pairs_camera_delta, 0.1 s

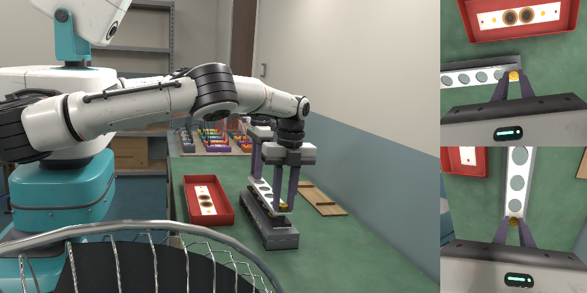R 166 154 863, -5 96 26, 99 1 14, 26. L 120 89 1095, -5 96 26, -21 -26 94, 26. Base. Camera 483, 5 -96 -26

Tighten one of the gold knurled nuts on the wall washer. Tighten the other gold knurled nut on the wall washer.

R: position x=-2 y=-1 z=+2 rotation rx=-1.0 ry=+24.0 rz=+6.9 grip=+15 | L: position x=-1 y=+1 z=+0 rotation rx=-1.3 ry=+24.6 rz=+6.6 grip=+10 | base forward=+0 left=+0 turn_left=+0.0
